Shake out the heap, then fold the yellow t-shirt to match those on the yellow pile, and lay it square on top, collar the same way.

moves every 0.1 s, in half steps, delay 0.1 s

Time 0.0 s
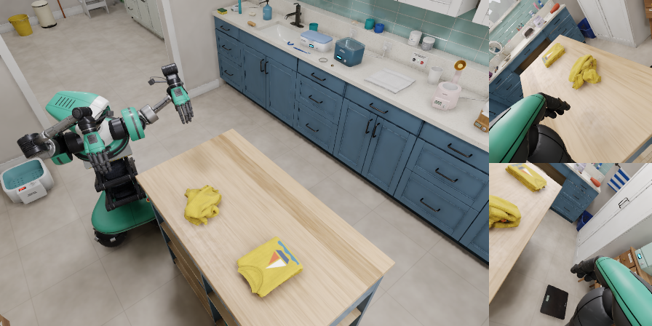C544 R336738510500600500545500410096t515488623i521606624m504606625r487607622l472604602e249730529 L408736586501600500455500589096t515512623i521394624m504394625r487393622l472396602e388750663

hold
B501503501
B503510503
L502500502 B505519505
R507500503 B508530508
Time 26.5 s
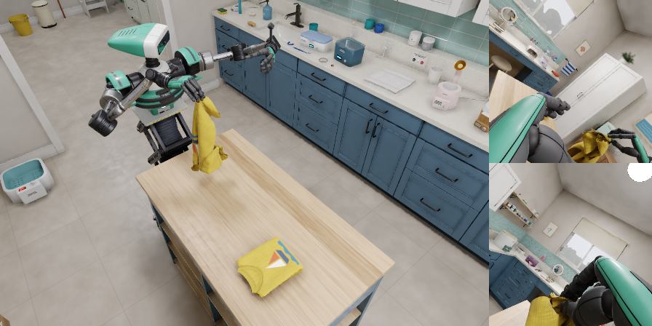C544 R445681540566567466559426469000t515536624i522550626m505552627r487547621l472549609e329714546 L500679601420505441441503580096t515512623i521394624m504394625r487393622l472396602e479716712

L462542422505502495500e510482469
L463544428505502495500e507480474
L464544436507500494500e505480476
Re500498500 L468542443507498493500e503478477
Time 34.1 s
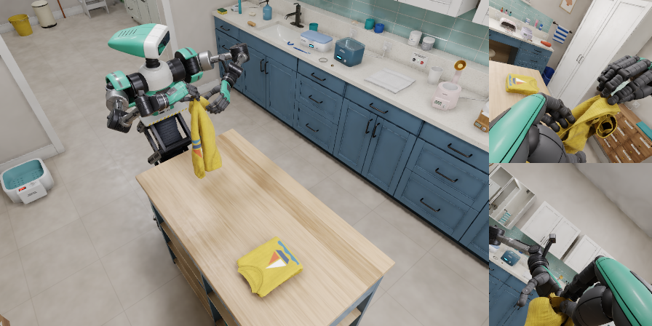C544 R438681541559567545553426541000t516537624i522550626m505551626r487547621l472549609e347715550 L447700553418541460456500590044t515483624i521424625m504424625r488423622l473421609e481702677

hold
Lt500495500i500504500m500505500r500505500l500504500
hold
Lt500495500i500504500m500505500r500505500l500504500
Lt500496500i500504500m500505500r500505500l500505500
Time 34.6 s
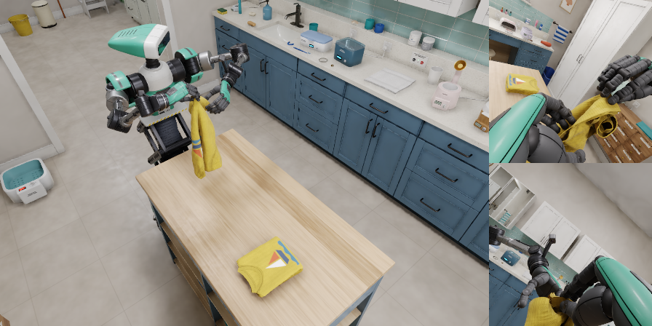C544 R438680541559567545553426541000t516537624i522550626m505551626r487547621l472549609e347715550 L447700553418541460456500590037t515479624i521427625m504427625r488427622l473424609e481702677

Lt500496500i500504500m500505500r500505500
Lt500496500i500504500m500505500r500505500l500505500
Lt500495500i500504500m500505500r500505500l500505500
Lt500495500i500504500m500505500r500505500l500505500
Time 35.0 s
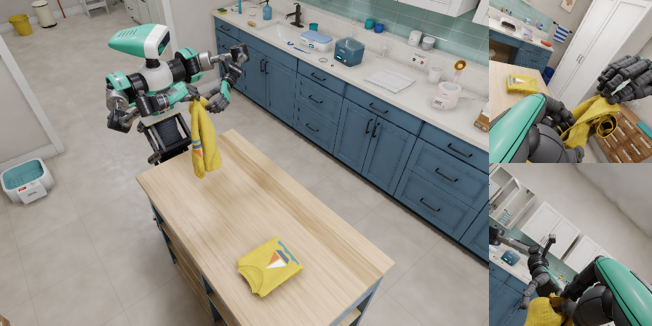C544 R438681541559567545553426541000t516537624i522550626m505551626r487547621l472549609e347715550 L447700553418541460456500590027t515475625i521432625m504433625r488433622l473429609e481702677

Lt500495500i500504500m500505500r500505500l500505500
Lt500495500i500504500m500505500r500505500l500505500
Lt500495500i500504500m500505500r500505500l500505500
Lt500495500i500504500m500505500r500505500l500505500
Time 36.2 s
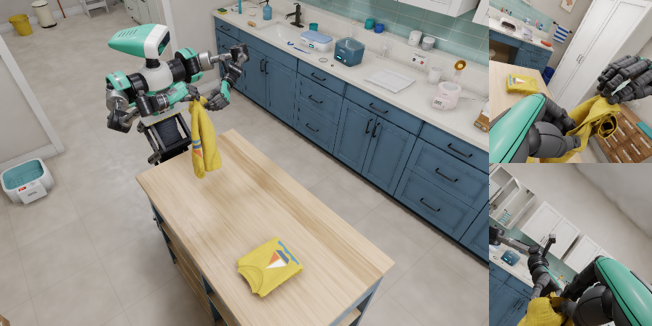C544 R438681541559567545553426541000t516537624i522550626m505551626r487547621l472549609e347715550 L447700553418541460456500590000t515460626i521446626m504450627r488452622l472450610e481702677

Lt500486495i499508497m500506497
Lt503466485i498519492m501510494
Lt506450472i497527487m502514492
Lt508446467i498531484m502515491
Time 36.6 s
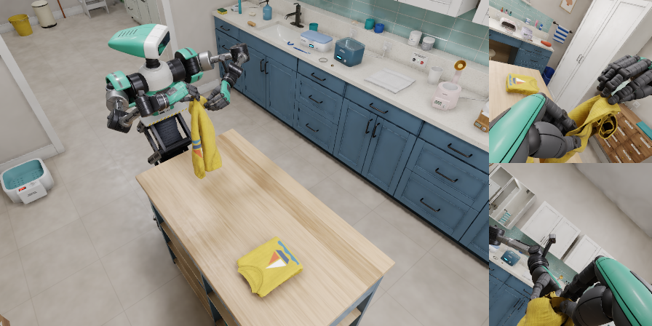C544 R438681541559567545553426541000t516537624i522550626m505551626r487547621l472549609e347715550 L447700553418541460456500590000t515460626i520447626m503452626r488453622l472451610e481702677

hold
Lm502515491
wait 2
Rt506541476i496476487m500488493r500503501l499503501 L500498502
R498498500t502518492i499498498m499506498r499514502l497514503 L502498502
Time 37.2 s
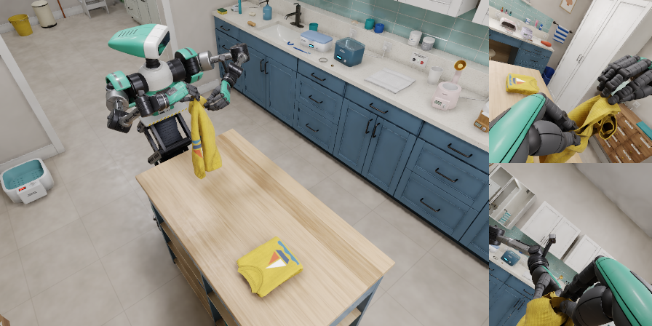C544 R438681541559567545553426541000t516537624i522550626m505551626r487547621l472549609e347715550 L447700553418541460456500590000t516458626i522446627m504452626r488453622l472451610e481702677

Rt500485500i500524501m499528501r498531502l498528502 L503498504
Rt499472501i500529501m500531500r500531500l502527500 L503500504
R498498498t499465501i499525499m500523499r501518498l503522497 L503500504
Rt500482500i499515498r501510498 L503498504
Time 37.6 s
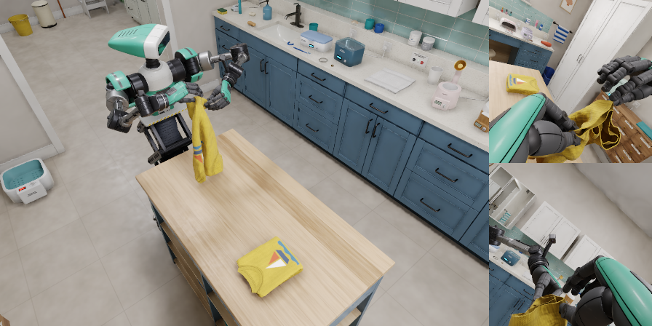C544 R438680541559567545553426541031t515526624i522570627m504575627r486575624l470575612e347715550 L448700553418541460456500590000t516458626i522446627m504452626r488453622l472451610e481702677

Rt500495500l501506498 L503498504
R498500500t500501500i500503500 L502498502
hold
hold
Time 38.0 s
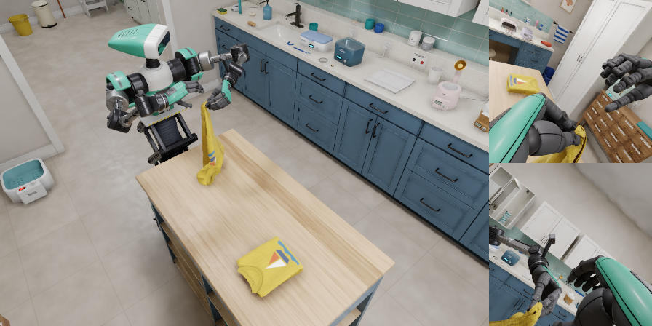C544 R437680541559567545553426541061t515508624i521585625m504584625r487585622l473586609e347715550 L448700554418541460456500590000t516458626i522446627m504452626r488453622l472451610e481702678

hold
R491496494500502500500 L505498505502500498500
R479492488498506502500 L512496510501500494500
R465488479498512502500 L520492516498500492500
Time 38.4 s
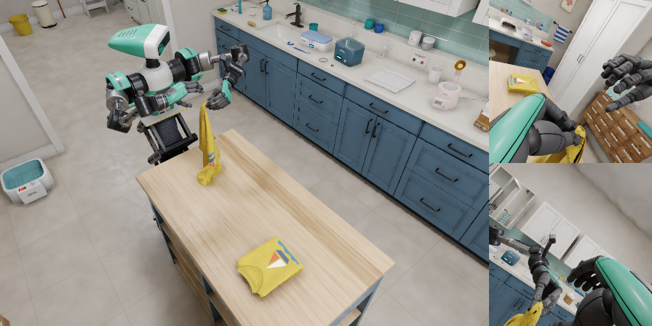C544 R437680540559567545553426541060t515509624i521585625m504584625r487585622l473587609e347715550 L449700554418541460456500590000t516458626i522446627m504452626r488453622l472451610e481702678

R457484472498514502500 L522492520498500490500
R450484465497518505500 L524490519499500486500
R445486462497520507500 L522484516501500484500
R443494461505522513500e447490490 L514480507500498482500
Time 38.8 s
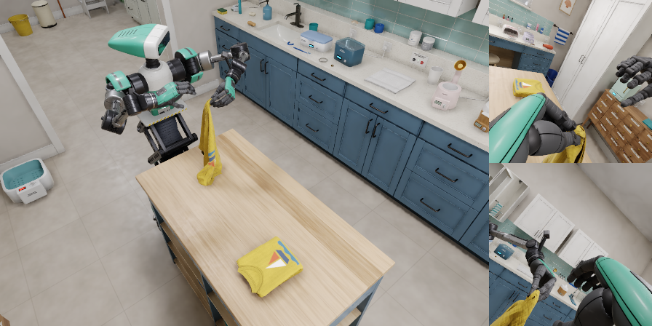C544 R429678534561569538559428536060t515509624i521585625m504584625r487585622l473587609e340715548 L454699557421547460456504590000t516458626i522446627m504452626r488453622l472451610e482702680

R445504460514520520500 L504476499498496480500
R447512460519518523500 L499470496498496478500
R450522463521516524500 L500468498498494478500
R454526467521516524500 L502464498498494478500
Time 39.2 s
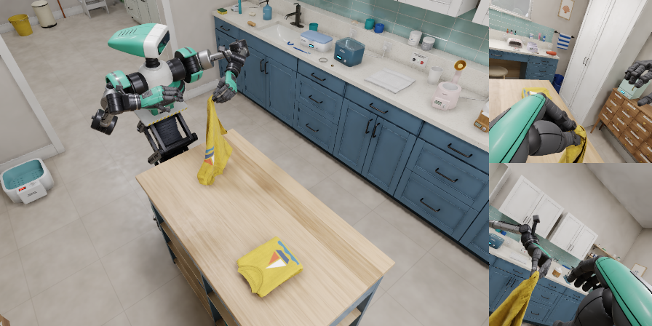C544 R418678526558574535572434522060t515509624i521585625m504584625r487585622l473587609e330713546 L456694558429557458456510589000t516458626i522446627m504452626r488453622l472451610e481698681

R457530470521518524500 L499462496498494478500
R464532475521518524500 L499460496498496478500
R469536480521518524500 L499462496499496478500
R479536488521516522500 L499462496499496478500
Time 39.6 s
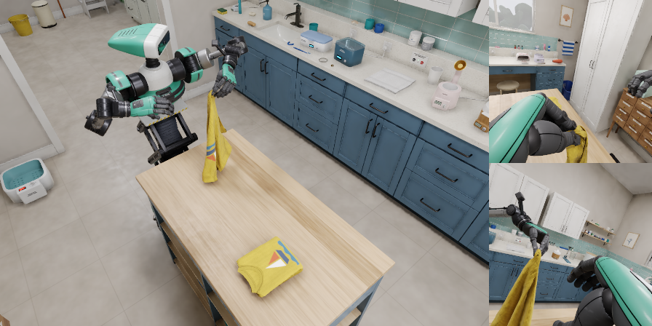C544 R409684519549577540584445503060t515509624i521585626m504584625r487585622l473587609e324714546 L457687557441567455454519587000t516457626i522446627m504453626r488453622l472451610e478692679

R488536492522516520500 L500464498498494480500
R495536497526518515500e472514502 L500466498498494480500e483468497
R498536500529518510500e464520503 L500468498498492480500
R496538501530518506500e462526504 L497468496499492478500
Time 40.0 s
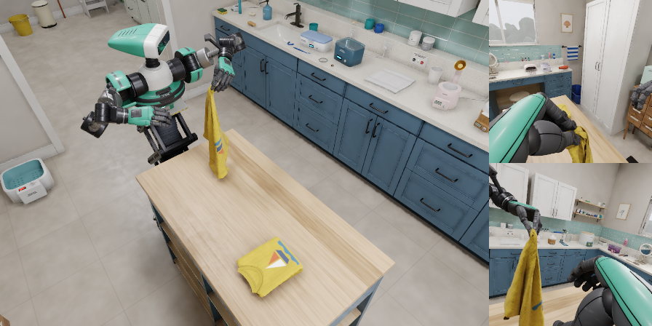C544 R406692517543577547590459484060t515509624i521585625m504584625r487585622l473587609e318716546 L457680556453574453455526585000t516457626i522446627m504453626r488453622l472451610e476686678

R496540501531520504500e466532503 L495470495499490478500
R496542501532520506500e463534508 L495470495500490480500
R496542501532518506500e463530510 L495470495500492480500
R498544500530518506500e465524509 L495472495500492480500
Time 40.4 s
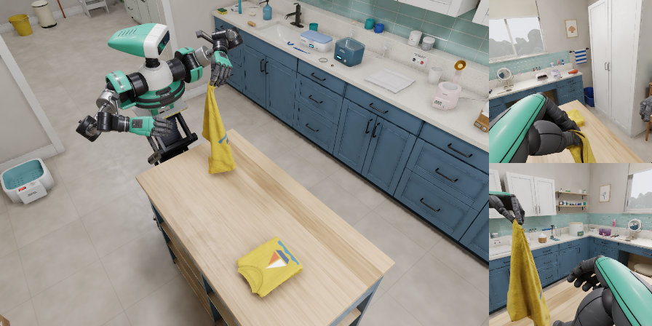C544 R405700518547567557588469464060t515509624i521585626m504584625r487585622l473587609e311722547 L457674555468580450454533582000t516457625i522446627m504453625r488453622l472451610e472680677

R498548500529518504500 L493472493500492480500
R496548501529520504500 L491472494500490480500
R496548501532520506500 L493474493500490480500
R496544501527516505500 L493476493498492480500
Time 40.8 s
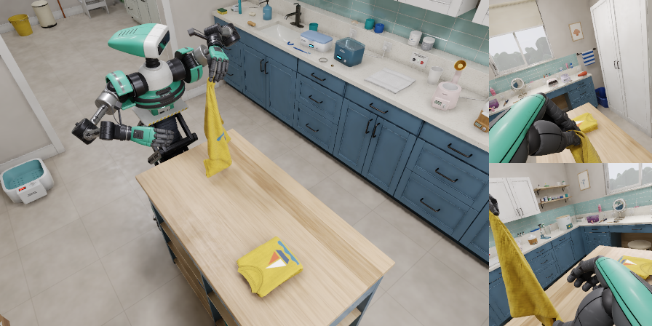C544 R405709518553556564583482447060t515509624i521585626m504584625r487585622l473587609e303728549 L456669554483584449454539580000t516457625i522446627m504453625r488453622l472451610e467674674

R498542502523514503500 L493478495499494484500
R498534502519512504500 L495482497499494486500
R500528502517510503500 L495486497500496490500
R498522500513508502500 L496490499500496492500
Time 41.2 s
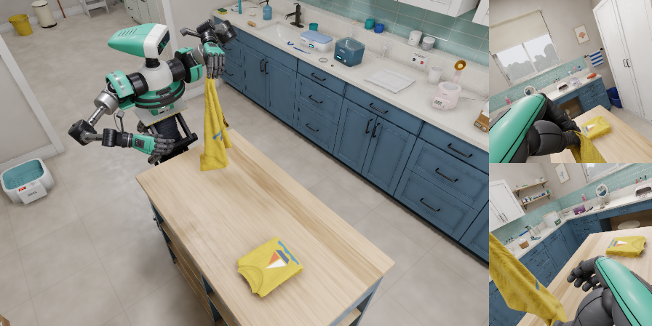C544 R405717518558546567577495436060t515509624i521585626m504584625r487585622l473587609e297731551 L456664552495585448456545577000t516457625i522446627m504453625r488453622l472451610e464670673

R498516500509506502500 L498494498501498494500
L498496498499498496500
R500502500
hold
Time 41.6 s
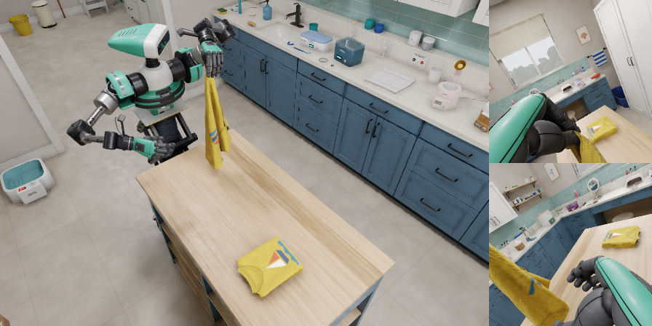C544 R404721518561542567574500433060t515509624i521585626m504584625r487585622l473587609e295731552 L455663552500585448456547577000t516457625i522446627m504453625r488453622l472451610e462669672

hold
hold
hold
hold
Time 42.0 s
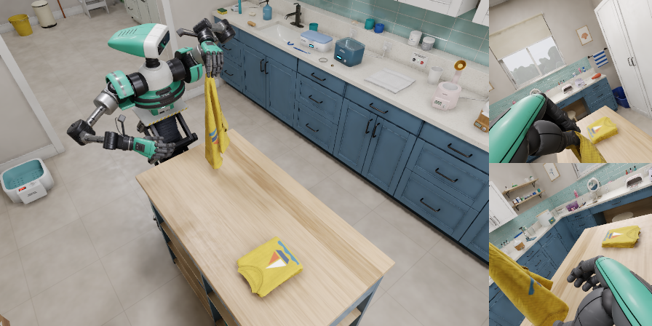C544 R405721518561543567574500433060t515509624i521585626m504584625r487585622l473587609e295731552 L455663552501585448456547576000t516457625i522446627m504453625r488453622l472451610e462669672

hold
hold
hold
hold
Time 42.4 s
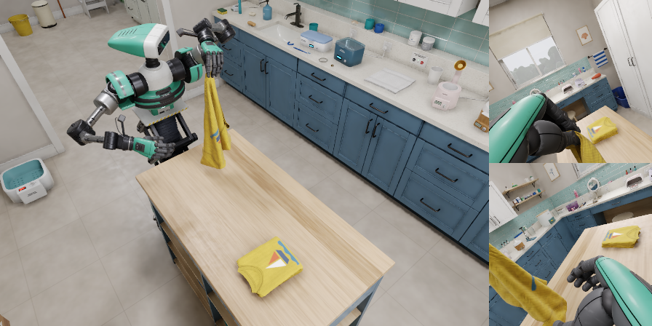C544 R405721518561543567574500433060t515509624i521585626m504584625r487585622l473587609e295731552 L455663552500585448456547576000t516457625i522446627m504453625r488453622l472451610e462669672

hold
hold
hold
hold
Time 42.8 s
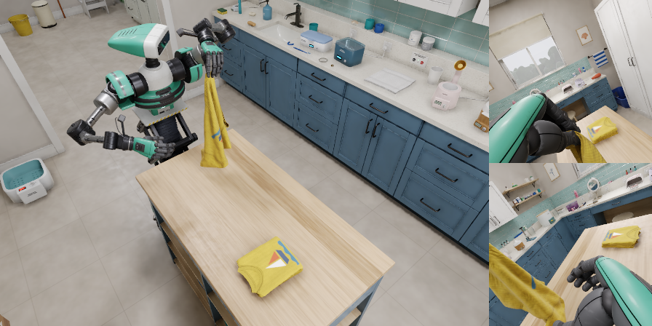C544 R405721518561543567574500433060t515509624i521585626m504584625r487585622l473587609e295731552 L455663552500585448456547576000t516457625i522446627m504453625r488453622l472451610e462669672

hold
hold
hold
hold
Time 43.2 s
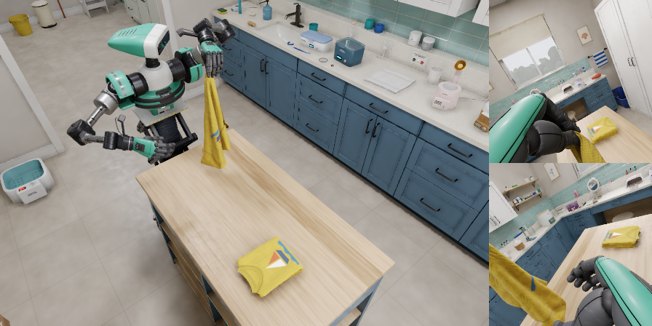C544 R405721518561543567574500433060t515509624i521585626m504584625r487585622l473587609e295731552 L455663552500585448456547576000t516457625i522446627m504453625r488453622l472451610e462669672

hold
hold
hold
hold
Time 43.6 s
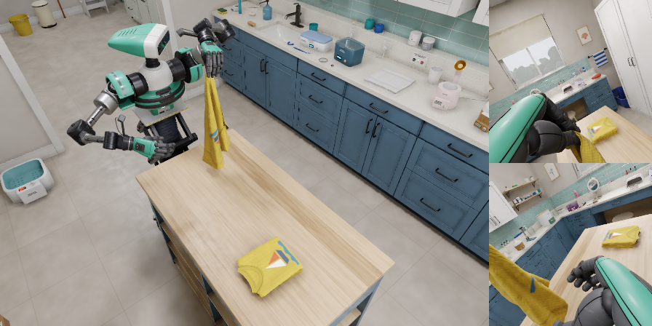C544 R405721518561543567574500433060t515509624i521585626m504584625r487585622l473587609e295731552 L455663552500585448456547576000t516457625i522446627m504453625r488453622l472451610e462669672

hold
hold
hold
hold
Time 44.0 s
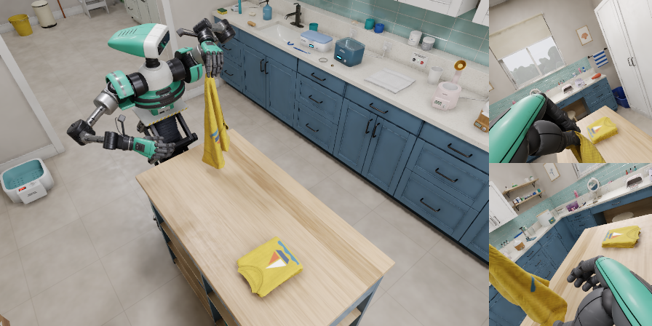C544 R405721518561543567574500433060t515509624i521585626m504584625r487585622l473587609e295731552 L455663552500585448456547576000t516457625i522446627m504453625r488453622l472451610e462669672

hold
hold
hold
hold
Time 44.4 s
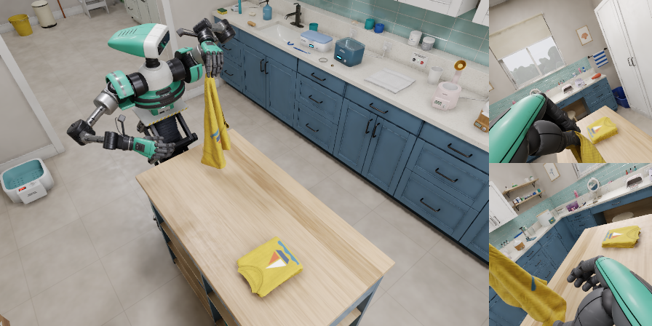C544 R405721518561543567574500433060t515509624i521585626m504584625r487585622l473587609e295731552 L455663552500585448456547576000t516457625i522446627m504453625r488453622l472451610e462669672

hold
hold
hold
hold
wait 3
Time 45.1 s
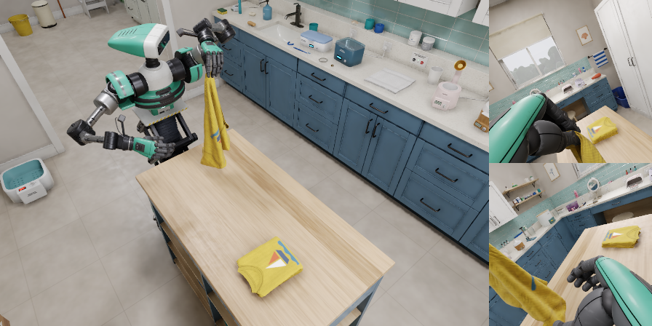C544 R405721518561543567574500433060t515509624i521585626m504584625r487585622l473587609e295731552 L455663552500585448456547576000t516457625i522446627m504453625r488453622l472451610e462669672

hold
hold
hold
hold
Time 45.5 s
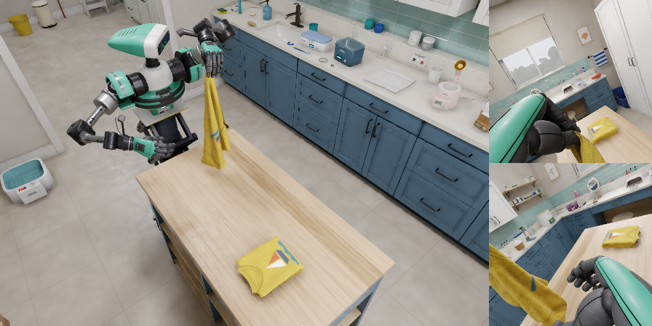C544 R405721518561543567574500433060t515509624i521585626m504584625r487585622l473587609e295731552 L455663552500585448456547576000t516457625i522446627m504453625r488453622l472451610e462669672

hold
hold
hold
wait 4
L483450489
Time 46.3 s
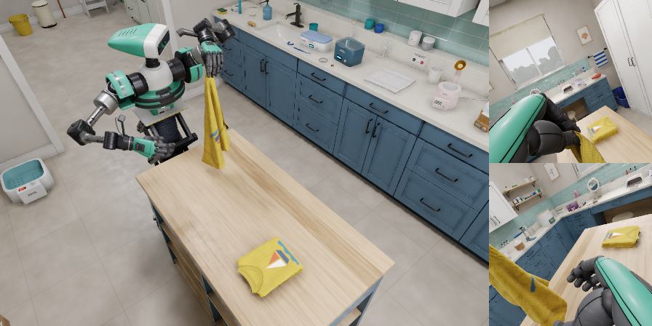C544 R405721518561543567574500433060t515509624i521585626m504584625r487585622l473587609e295731552 L455663552500585448456547576000t516457625i522446627m504453625r488453622l472451610e462669672

L469402478e444466448
L457374470500502500500e418458429
L459396470
L483496469
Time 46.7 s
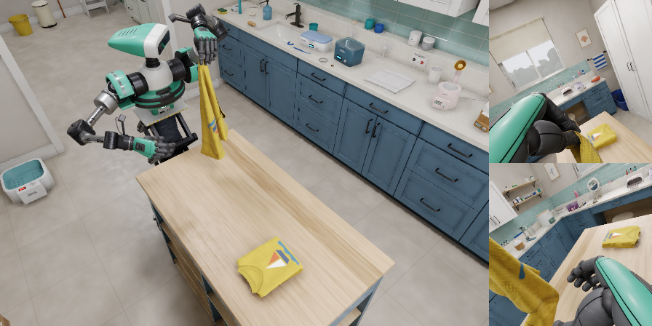C544 R405721518561543567574500433060t515509624i521585626m504584625r487585622l473587609e295731552 L449644547500585448456547577000t516457625i522446627m504453625r488453622l472451610e453663663

L516606466
L538670466498498500500e572542530
L530630477e546528523
L509556492
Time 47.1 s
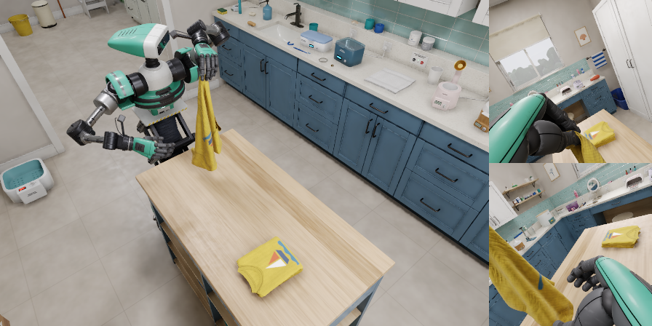C544 R405721518561543567574500433060t515509624i521585626m504584625r487585622l473587609e295731552 L452665540500585448456547577000t516457625i522446627m504453625r488453622l472451610e456667661

L478440521500500500500
L454340554e446456495
L453332559e435452493
L494486509e494494501
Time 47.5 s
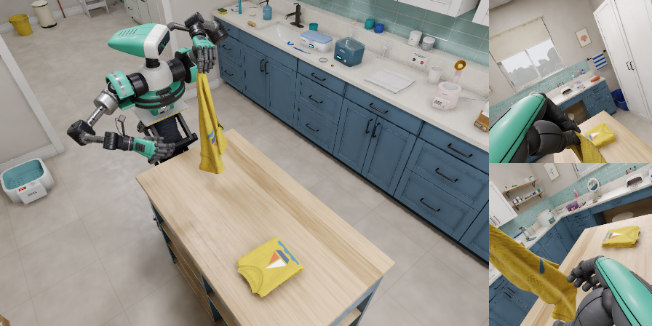C544 R405721518561543567574500433060t515509624i521585626m504584625r487585622l473587609e295731552 L447648546500585447456547576000t516457625i522446627m504453625r488453622l472451610e454665662

L541646451e554540505
L553670440e560548502
L528584470e527524501
L485450517e486486503
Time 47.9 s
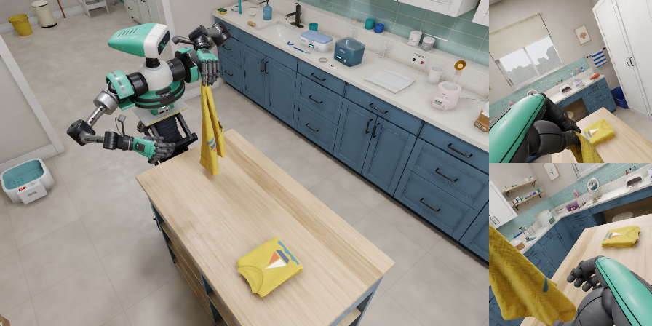C544 R405721518561543567574501433060t515509624i521585626m504584625r487585622l473587609e295731552 L453668539500585448456547577000t516457625i522446627m504453625r488453622l472451610e457668662

L451338559e446456497
L446328564e435452493
L490486510e494496499
L542648446e554540503
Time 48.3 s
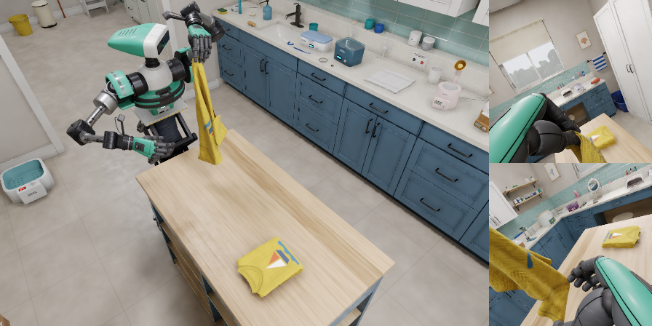C544 R404720519561543567574500433060t515509624i521585626m504584625r487585622l473587609e295731552 L445643548501585447456548576000t516457625i522446627m504453625r488453622l472451610e450662662

L557672437e560546502
R509502496 L530586469t507449467
L486448519
L449338560e444456497
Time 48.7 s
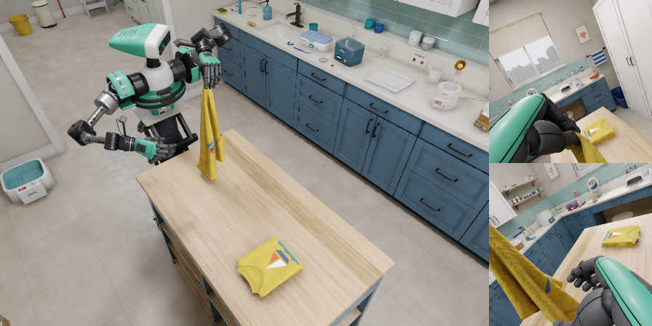C544 R406721517560543567574501433060t515509624i521585626m504584625r487585622l473587609e295731552 L453668539500585448456547577000t516457625i522446627m504453625r488453622l472451610e458668662

L442324567e432450496
L475468528e490488510
L515596485e541522522
L530606476
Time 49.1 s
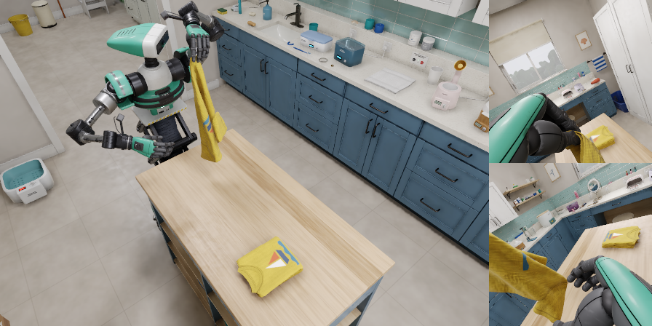C544 R403720519561543567574500433060t515509624i521585626m504584625r487585622l473587609e295731552 L444649548501585448456548576000t516457625i522446627m504453625r488453622l472451610e450662663

L516542489
hold
hold
L493498504
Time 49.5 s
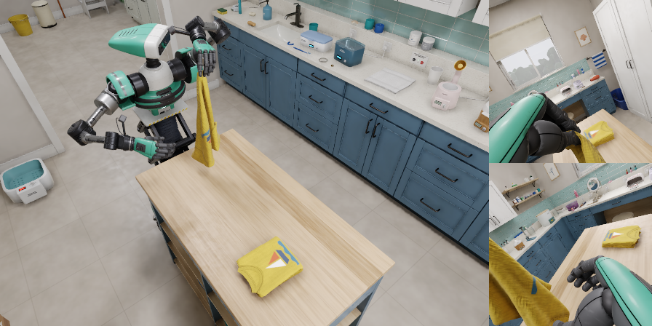C544 R405721518560543567574500433060t515509624i521585626m504584625r487585622l473587609e296731552 L448658545500585448456547576000t516457625i522446627m504453625r488453622l472451610e456665665

hold
hold
hold
hold
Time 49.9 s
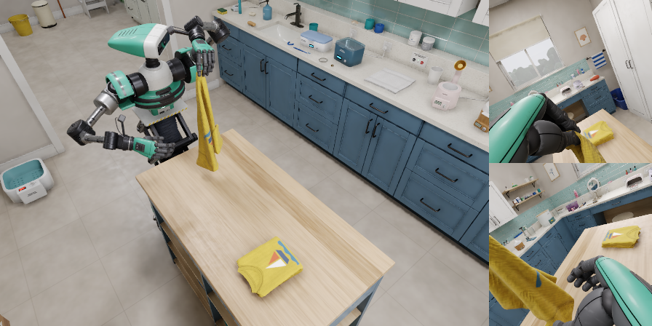C544 R405721518561543567574500433060t515509624i521585626m504584625r487585622l473587609e295731552 L448658545500585448456547577000t516457625i522446627m504453625r488453622l472451610e456665665

hold
hold
hold
hold
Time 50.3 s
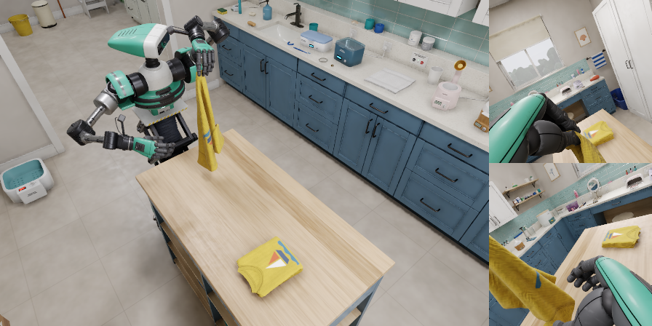C544 R404721518561543567574500433060t515509624i521585626m504584625r487585622l473587609e295731552 L447658546500585448456547577000t516457625i522446627m504453625r488453622l472451610e456665665

hold
hold
hold
hold
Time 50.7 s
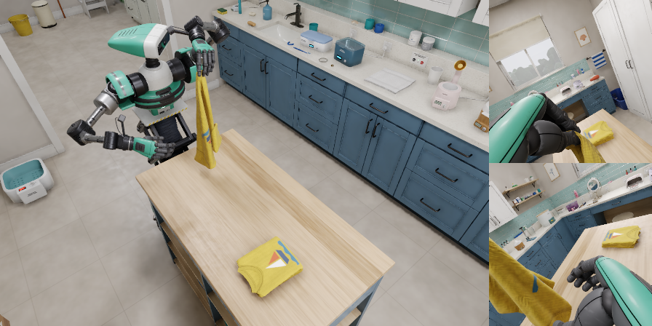C544 R405721518561543567574500433060t515509624i521585626m504584625r487585622l473587609e295731552 L447658546500585448456547577000t516457625i522446627m504453625r488453622l472451610e456665665

hold
hold
hold
hold
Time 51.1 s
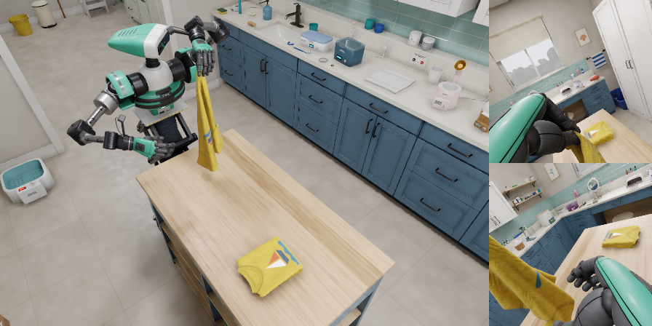C544 R405721518561543567574500433060t515509624i521585626m504584625r487585622l473587609e295731552 L447658546500585448456547577000t516457625i522446627m504453625r488453622l472451610e456665665

hold
hold
hold
hold
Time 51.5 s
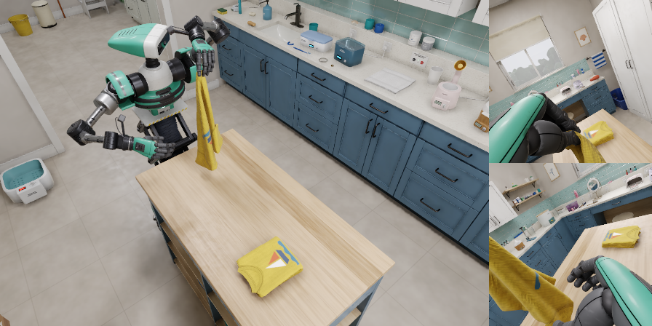C544 R405721518561543567574500433060t515509624i521585626m504584625r487585622l473587609e295731552 L447658546500585448456547577000t516457625i522446627m504453625r488453622l472451610e456665665

hold
hold
hold
hold
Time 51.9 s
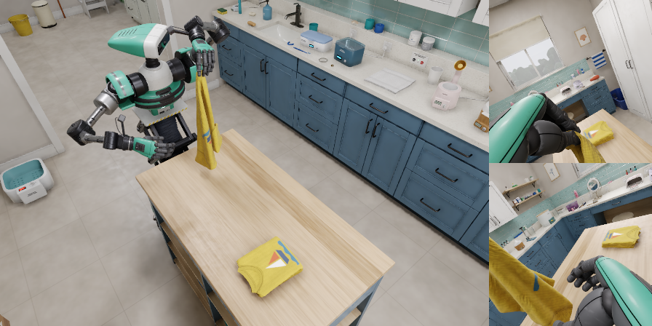C544 R405721518561543567574500433060t515509624i521585626m504584625r487585622l473587609e295731552 L447658546500585448456547577000t516457625i522446627m504453625r488453622l472451610e456665665

hold
hold
hold
hold
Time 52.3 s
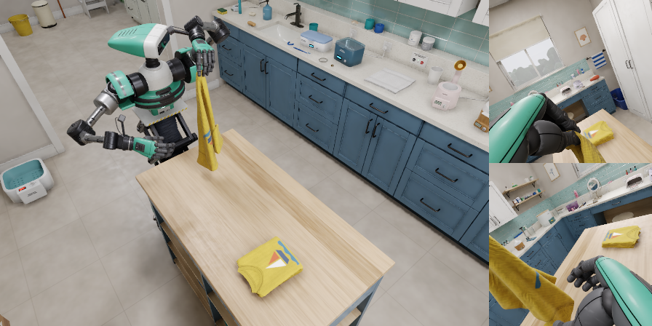C544 R405721518561543567574500433060t515509624i521585626m504584625r487585622l473587609e295731552 L447658546500585448456547577000t516457625i522446627m504453625r488453622l472451610e456665665

hold
hold
hold
hold
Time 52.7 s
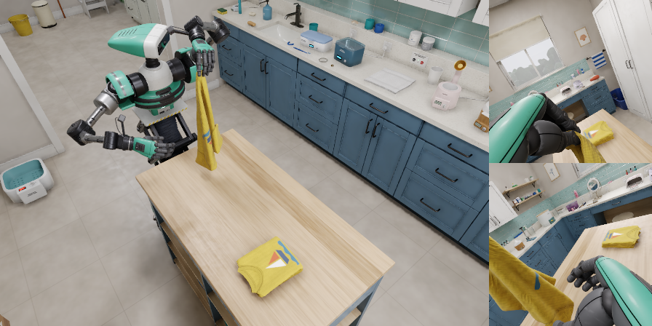C544 R405721518561543567574500433060t515509624i521585626m504584625r487585622l473587609e295731552 L447658546500585448456547577000t516457625i522446627m504453625r488453622l472451610e456665665

hold
hold
hold
hold
hold
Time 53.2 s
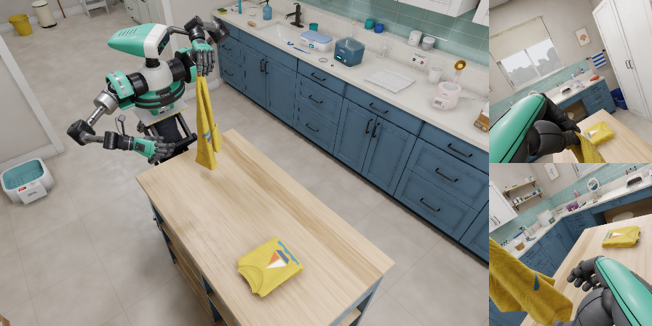C544 R405721518561543567574500433060t515509624i521585626m504584625r487585622l473587609e295731552 L447658546500585448456547577000t516457625i522446627m504453625r488453622l472451610e456665665

hold
hold
hold
hold
